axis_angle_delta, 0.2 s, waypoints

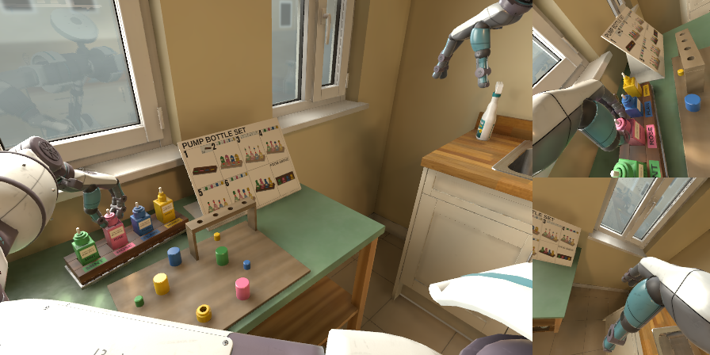R 705 -281 1319, 0 0 -100, 100 0 0, 119, tips 21 -14 152, 30 130 154, 6 130 155. L 805 659 986, 5 0 -100, -85 52 -4, 24, tips 22 -35 153, 33 -80 155, 9 -80 154. Base. Camera 36 400 1455, 86 -21 -46, -24 -97 -2

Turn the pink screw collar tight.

right position: 0.0 0.0 0.1
left position: 0.1 0.0 -0.1; rotation: -0.03 0.01 -1.00 17.4; gripper: 0.9; thumb: 0.1 -2.1 -0.7; index: -0.1 1.1 -0.3; middle: 0.0 1.1 -0.4
base: 0.0 0.0 0.0
